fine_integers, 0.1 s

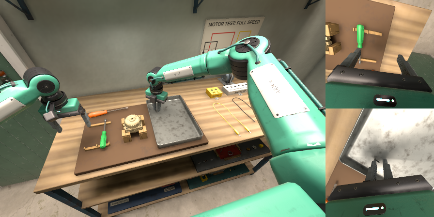R 693 -135 57, 0 1 -100, -68 -73 -1, 17. L 565 235 162, 0 -1 -100, 0 100 -1, 98. Base. Camera 137 -21 583, 71 -19 -68, -26 -97 0
69307,-13532,5719,-29144,11463,-3,1706,56472,23515,16198,30,31391,-90,9793,0,0,0

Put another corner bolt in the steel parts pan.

69049,-13157,8366,-29136,11462,-6,1706,56467,23507,16199,32,31391,-88,9793,-1,10,1
